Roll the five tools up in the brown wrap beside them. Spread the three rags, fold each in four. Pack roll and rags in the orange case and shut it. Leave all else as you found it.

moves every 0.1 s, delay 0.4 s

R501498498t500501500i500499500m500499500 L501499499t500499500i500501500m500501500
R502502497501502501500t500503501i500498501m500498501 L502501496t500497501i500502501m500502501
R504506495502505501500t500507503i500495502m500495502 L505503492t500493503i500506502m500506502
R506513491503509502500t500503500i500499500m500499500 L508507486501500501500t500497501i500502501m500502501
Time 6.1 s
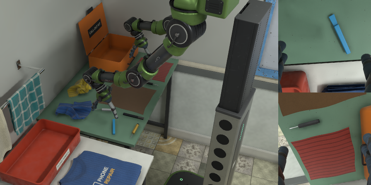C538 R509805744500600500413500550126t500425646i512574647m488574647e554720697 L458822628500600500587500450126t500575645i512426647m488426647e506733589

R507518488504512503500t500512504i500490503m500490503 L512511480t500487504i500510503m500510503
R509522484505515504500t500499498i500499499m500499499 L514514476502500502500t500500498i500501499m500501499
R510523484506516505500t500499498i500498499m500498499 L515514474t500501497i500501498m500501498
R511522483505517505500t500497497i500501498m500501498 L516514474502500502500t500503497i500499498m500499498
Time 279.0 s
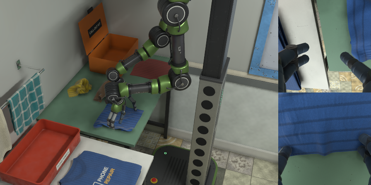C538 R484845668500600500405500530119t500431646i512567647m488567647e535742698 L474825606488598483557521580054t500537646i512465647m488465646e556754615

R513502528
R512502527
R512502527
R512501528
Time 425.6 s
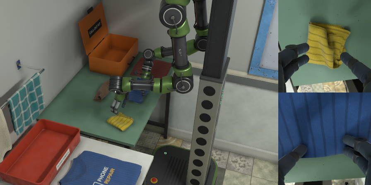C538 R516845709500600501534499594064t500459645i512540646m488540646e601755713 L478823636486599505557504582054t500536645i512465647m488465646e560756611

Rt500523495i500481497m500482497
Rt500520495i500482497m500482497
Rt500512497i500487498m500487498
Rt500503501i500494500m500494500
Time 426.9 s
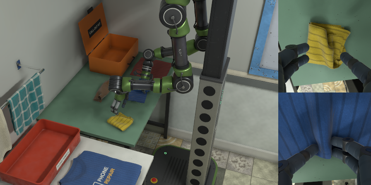C538 R516845709500600501535499594024t500479644i512520645m488520646e601755713 L478823636486599505557504582054t500536645i512465647m488465646e560756611

Rt500501500i500501500m500501500
R501502500t500509498i500493499m500493499
Rt500517495i500487497m500486497
Rt500521492i500483495m500482495
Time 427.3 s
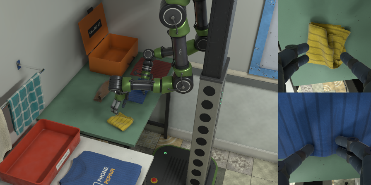C538 R516845709500600501535499594039t500471646i512528647m488528647e601755713 L478823636486599505557504582054t500536645i512465647m488465646e560756611

Rt500517494i500485496m500485496
Rt500507499i500492499m500493499
Rm500496500
Rt500502501
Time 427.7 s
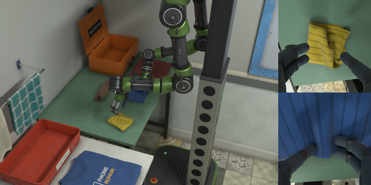C538 R516845709500600501535499594026t500479644i512523645m488523646e601755713 L478823636486599505557504582054t500536645i512465647m488465646e560756611

Rt500504500i500495500m500494499
Rt500510496i500490497m500490497
Rt500511495i500489496m500488496
hold
Rt500508497i500492497m500490496
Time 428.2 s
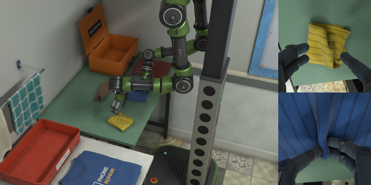C538 R516845709500600501535499594004t500491641i512512644m488513644e601755713 L478823636486599505557504582054t500536645i512465647m488465646e560756611

Rt500507498i500493498m500491497
Rt500506498i500494498m500492497
Rt500505498
Rt500506498m500491497
R501501500500503500500t500511495i500490496m500487495
R501501500500508500500t500512495i500489496
R501502500500513500500t500512494m500486494
R501502500500517500500i500489495
R501501500500519500500t500512494
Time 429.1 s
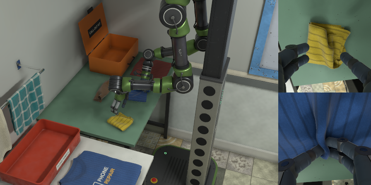C538 R516845709500600501535499594002t500492642i512510645m488512645e601755713 L478823636486599505557504582054t500536645i512465647m488465646e560756611

R501501499500519501500i500489495
R501501499500514501500
hold
hold
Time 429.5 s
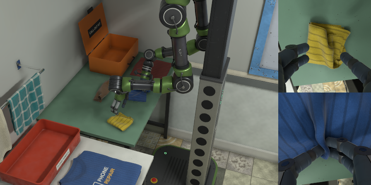C538 R516845709501600501546499589001t500493641i512509645m488512645e602755713 L478823636486599505557504582054t500536645i512465647m488465646e560756611

hold
hold
hold
R501498500501500501500
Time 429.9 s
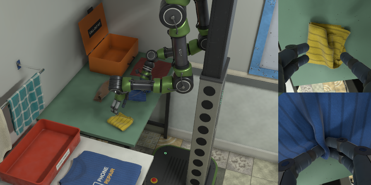C538 R516845709500600501562499579001t500493641i512509645m488512645e605754713 L478823636486599505557504582054t500536645i512465647m488465646e560756611

R501493500501499503500
R501487499502499506500
R501481499502498508500
R501478498503498509500
R501478498503498508500
R500478497503498508500
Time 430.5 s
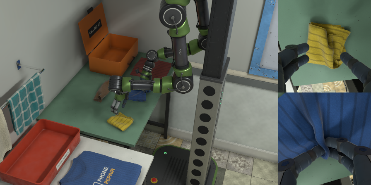C538 R516844709499600502562499579000t500493641i512509645m488512645e606754713 L478823636486599505557504582054t500536645i512465647m488465646e560756611

R499478496502498508500
R499478495502498507500
R498478495502498506500
R498479494503498505500
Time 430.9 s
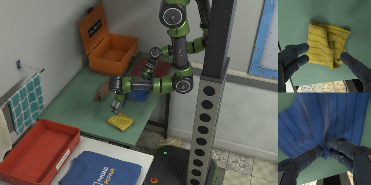C538 R516837709489599505560503580000t500493641i512509645m488512645e613752713 L478823636486599505557504582054t500536645i512465647m488465646e560756611

R498479494503498505500
R498479493502498506500
R498479493502498506500
R498479493502498505500
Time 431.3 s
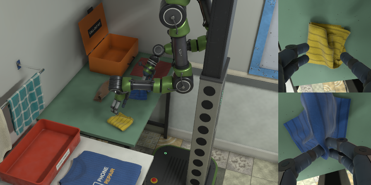C538 R515829707481598507557505582000t500493641i512509645m488512645e618750714 L478823636486599505557504582054t500536645i512465647m488465646e560756611

R498479494502498505500
R499483495502498504500
R499487495502498504500
R499492497
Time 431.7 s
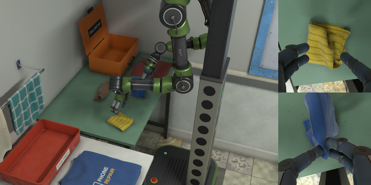C538 R514822705474596510555506583000t500493641i512509645m488512645e622748718 L478823636486599505557504582054t500536645i512465647m488465646e560756611

hold
hold
hold
hold
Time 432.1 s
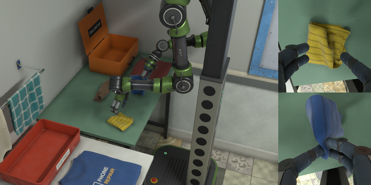C538 R513815703469594512552507585000t500493641i512509645m488512645e624747721 L478823636486599505557504582054t500536645i512465647m488465646e560756611

hold
hold
hold
hold
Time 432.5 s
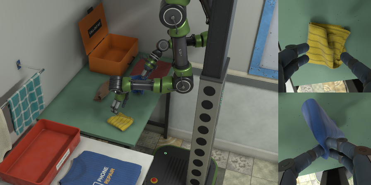C538 R513815703468594512552507585000t500493641i512509645m488512645e624747721 L478823636486599505557504582054t500536645i512465647m488465646e560756611

hold
hold
hold
hold
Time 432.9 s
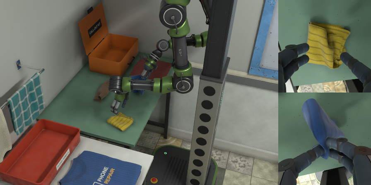C538 R513815703468594512552507585000t500493641i512509645m488512645e624746721 L478823636486599505557504582054t500536645i512465647m488465646e560756611

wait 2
R498499495 L500500498
R496499490 L499500496
R493498483500501501500 L498500493
R490498478500501502500 L497500490
R489497474 L496500489
R489498473500501502500 L496500489
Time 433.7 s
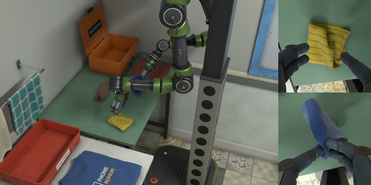C538 R513815703468594512552507585000t500493641i512509645m488512645e624747722 L478823636486599505557504582054t500536645i512465647m488465646e560756611

R489497472500501502500 L496499489
R488497472500501502500 L497499489
R488497472500501502500 L497499488
R489498473500501502500 L497500488
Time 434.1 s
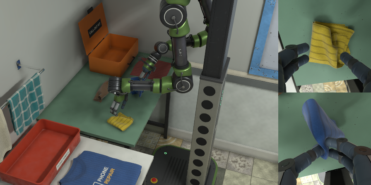C538 R510814696466593513553508585000t500493641i512509645m488512645e619748728 L477823633486599505557504582054t500536645i512465647m488465646e559756612

R489497473500500502500 L497500489
R489497473500500502500 L497500489
R491497477500500502500 L497500491
R493498482 L498500493
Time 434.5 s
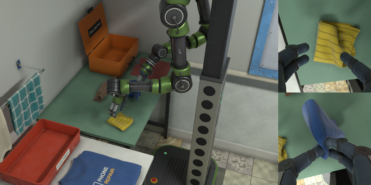C538 R505813686465593513554508584000t500493641i512509645m488512645e611751732 L475823629486599505557504582054t500536645i512465647m488465646e558756613

R497499490 L499499496
hold
Rm500486495
hold
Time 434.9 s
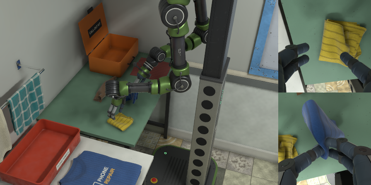C538 R501812677463592514554509584000t500493641i512509645m488512645e603754731 L474823625486599505557504582054t500536645i512465647m488465646e557757614

hold
hold
hold
R501499500500501500500i500488495
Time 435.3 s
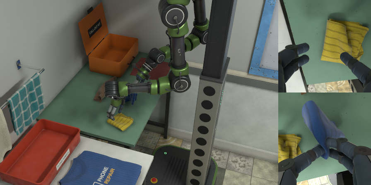C538 R500812674462592514554510584000t500493641i512509645m488512645e601754731 L473823624486599505557504582054t500536645i512465647m488465646e556757614

L501500500
Rm500486494
Rt500512495
hold
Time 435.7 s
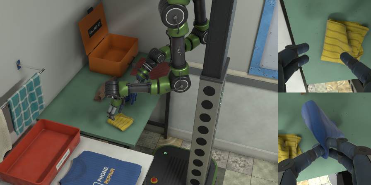C538 R500812674462592514554510584000t500493641i512509645m488511646e601754731 L473823624486599505557504582054t500536645i512465647m488465646e556757614

hold
hold
Rt500513494
hold
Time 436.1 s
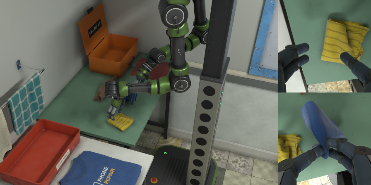C538 R500812675462592514555510583000t500493641i512509645m488511646e601754731 L473823624486599505557504582054t500536645i512465647m488465646e556757614

R501501501
R501505502499500500500
R501509504497500500500
R501514505495500499500
R501517507494500499500
R501519509493500499500
R501518511493500498500
R502516514492499498500
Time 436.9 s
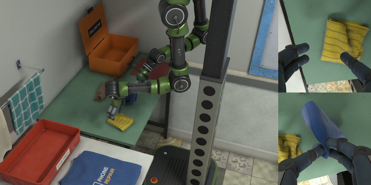C538 R500814675462592512554511583000t500494642i512510645m488511646e602754731 L473823624486599505557504582054t500536645i512465647m488465646e556757614

R502514516491499498500
R502513518490499498500
R502512518490500497500
R502512519490499497500
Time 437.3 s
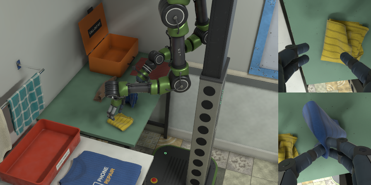C538 R500820678464593505555516582000t500494642i512510645m488511646e604754729 L473823624486599505557504582054t500536645i512465647m488465646e556757614

R502511519490499497500m500485493
R502512519490499497500
R501512518490499497500
R502513518490499497500
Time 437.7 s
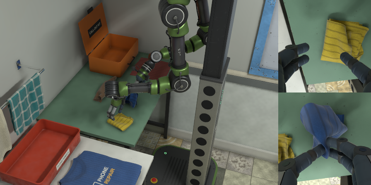C538 R501825684467594494555524580000t500494642i512510645m488511646e608753725 L473823624486599505557504582054t500536645i512465647m488465646e556757614

R502513518490498497500
R502513518490498497500
R501513518490498497500
R502513519489498496500
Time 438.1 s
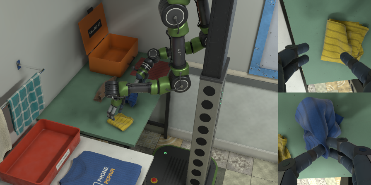C538 R502830690471594482555532577000t500494642i512510645m488511646e608753717 L473823624486599505557504582054t500536645i512465647m488465646e556757614

R502512519489498497500
R502512519490498497500
R502511519491498497500
R502509520493498496500
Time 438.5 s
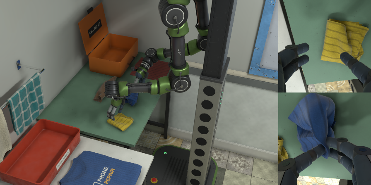C538 R502834696475592470554540574000t500494642i512510645m488511646e603755712 L473823624486599505557504582054t500536645i512465647m488465646e556757614

R502508519494498497500
R502506516496499497500
R502504512498499498500
hold
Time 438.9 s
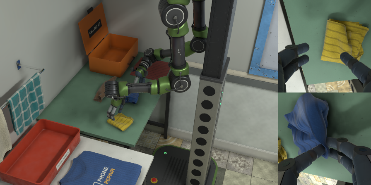C538 R503839703479588457554547570000t500494642i512510645m488511646e594756710 L473823624486599505557504582054t500536645i512465647m488465646e556757614

hold
hold
hold
hold
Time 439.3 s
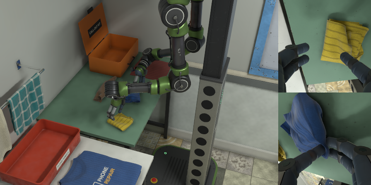C538 R503841709482586451554550568000t500494642i512510645m488511646e587757712 L473823624486599505557504582054t500536645i512465647m488465646e556757614

hold
R501498500
R501497500t500507497i500492497m500490496
R501497500t500494502i500503500m500502499
Rt500484503i500512501m500510500
Rt500482503i500514501m500511500
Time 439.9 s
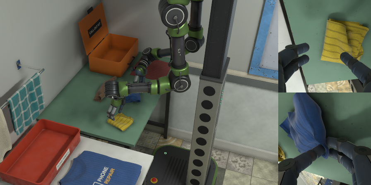C538 R504841709483586452554549568000t500494642i512510645m488511646e587757712 L473823624486599505557504582054t500536645i512465647m488465646e556757614

Rt500487502
Rt500495501i500505500
Ri500501500
hold
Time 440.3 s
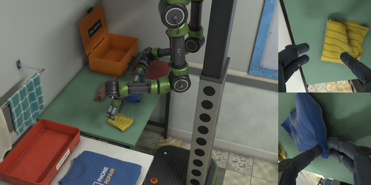C538 R504840709483586452554549568009t500488643i512513645m488514646e587757712 L473823624486599505557504582054t500536645i512465647m488465646e556757614

R501499502
R501498504t500498500i500502500m500502500
R502497508
R502497512
R503496514501499501500t500498500i500502500m500502500
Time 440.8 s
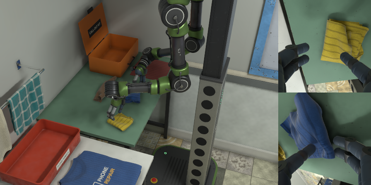C538 R504840709483586452554549568031t500476645i512523646m488523646e587757712 L473823624486599505557504582054t500536645i512465647m488465646e556757614

R503495515503498501500t500498500i500502500m500502500
R503492514505496502500t500498500i500502500m500502500
R503490512507494503500t500498500i500502500m500502500
R504489510508492504500t500498500i500502500m500502500
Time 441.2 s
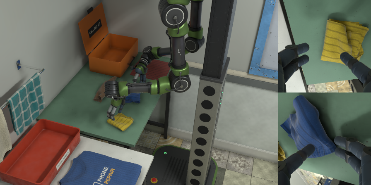C538 R504840712483586451554549568034t500474645i512525646m488525646e587757712 L473823624486599505557504582054t500536645i512465647m488465646e556757614

R505489510510490505500i500502500m500502500
R505488510511490505500t500498500i500502500m500502500
R504488510511490505500i500502500
R504487509511489506500t500498500i500502500m500502500
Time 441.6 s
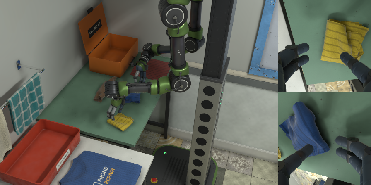C538 R505837717483588456549546574039t500471645i512527646m488527647e587757711 L473823624486599505557504582054t500536645i512465647m488465646e556757614

R505487509511489506500
R505488509511489506500t500497500i500503500m500503500
R504488509511490505500t500498500i500502500m500502500
R504489508510491504500t500498500i500502500m500502500
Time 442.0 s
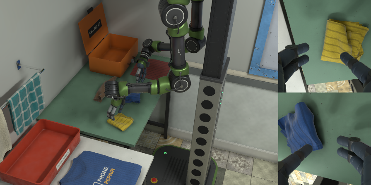C538 R506833722482593467535537586044t500469645i512530646m488530647e589757710 L473823624486599505557504582054t500536645i512465647m488465646e556757614

R504491507508493503500
R503494504505495502500
R501497502
R501499500501499501500
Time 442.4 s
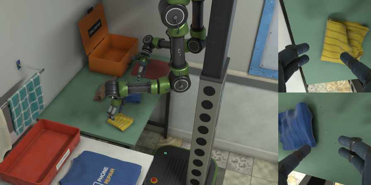C538 R507829725480595476523528593048t500467645i512532646m488532647e591757708 L473823624486599505557504582054t500536645i512465647m488465646e556757614

hold
hold
L501502503500500499500t500499500i500501500m500501500
L502505508499501498500t500497500i500503500m500503500
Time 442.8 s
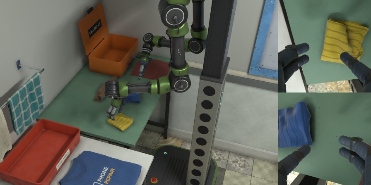C538 R508827726479596481517523596049t500466645i512533646m488533647e593756707 L473823624486599505557504582054t500536645i512465647m488465646e556757614

L503509514498501497500t500493499i500505499m500505499
L504512518498501496500t500497500i500503500m500503500
L504514520498501496500t500496500i500503500m500503500
L505514520498501496500t500489498i500509499m500509499
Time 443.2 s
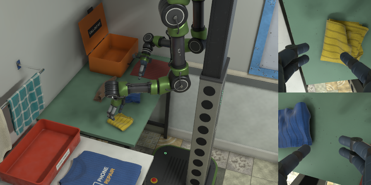C538 R508827726478596481517523596049t500466645i512533646m488533647e593756707 L473824625488599505558503582052t500535645i512466647m488466646e556757613

L504514520498501496500t500499500i500501500m500501500
L504514520498501496500t500492498i500507499m500506499
L504514518499501496500t500501501i500501501m500501501
L504515515499501496500t500495500i500504500m500504500
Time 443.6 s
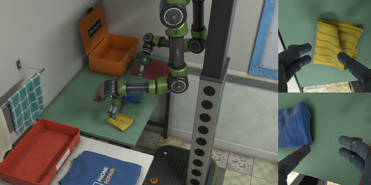C538 R508827726478596481517523596049t500466645i512533646m488533647e593756707 L475828631492600502559503581043t500530645i512470646m488470646e554757612

L503514511t500502502i500500501m500500501
L502514507t500502501
L502514503
L501513501500500500500
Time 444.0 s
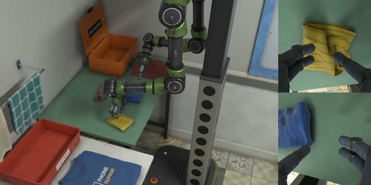C538 R508827726478596481517523596049t500466645i512533646m488533647e593756707 L476834639498600499560502580032t500524645i512475646m488475646e550757611

L501511500
L501509500
L501508500
L501506500
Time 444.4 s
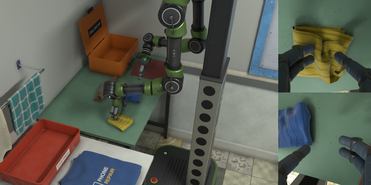C538 R508827726478596481517523596049t500466645i512533646m488533647e593756707 L477839640499600499560501580034t500526646i512475647m488475647e548758611

L501505500
L501504500
hold
hold
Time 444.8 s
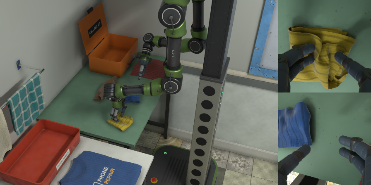C538 R508827726478596481517523596049t500466645i512533646m488533647e593756707 L476842641499600499560502580034t500526646i512475647m488475647e547758612

hold
hold
L500500499t500503500i500498500m500498500
L500500498t500505500i500496500m500496500
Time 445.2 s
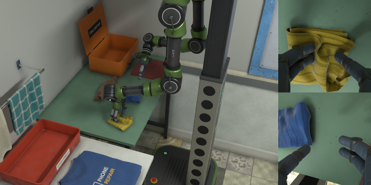C538 R508827726478596481517523596049t500466645i512533646m488533647e593756707 L477844641499600499560501580034t500526645i512475647m488475647e546758612

L499500497t500506500i500496500
L499500497t500506500i500496500m500497500
L499500497t500506500i500496500m500497500
L499500497t500507500i500495500m500496500
Lt500506500m500496500
L499500498t500507500i500495500m500495500
L499500498
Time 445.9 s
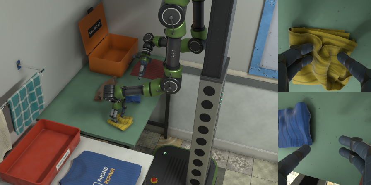C538 R508827726478596481517523596049t500466645i512533646m488533647e593756707 L476844640499600499560501580044t500532645i512471647m488471647e546758612

L499500497t500506500i500496500m500496500
L499500497i500497500m500497500
L499500497t500505501i500494500m500496500
L499500497i500494500
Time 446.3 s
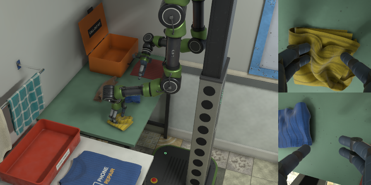C538 R508827726478596481517523596049t500466645i512533646m488533647e593756707 L475844639499600499560501580053t500538645i512467647m488467647e545758612

L499500497t500505500i500491500m500495500
L499500497i500492500
L499500497t500504500i500493500m500495500
L499499498i500498500
